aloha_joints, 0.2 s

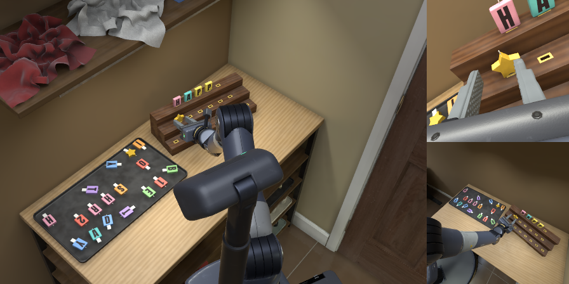R joints 13 65 79 -37 -40 -148, 750 -69 116, 93 19 -31, 14 -98 -16, 40. Torso joints 536. Base. Camera -463 421 1461, 59 -31 -74, -42 -91 4
[0.225, 1.130, 1.372, -0.649, -0.701, -2.582, 0.37, 0.536, 0.000, 0.000, 0.000]

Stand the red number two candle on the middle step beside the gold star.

[0.154, 1.036, 1.475, -0.591, -0.577, -2.315, 0.35, 0.536, 0.000, 0.000, 0.000]
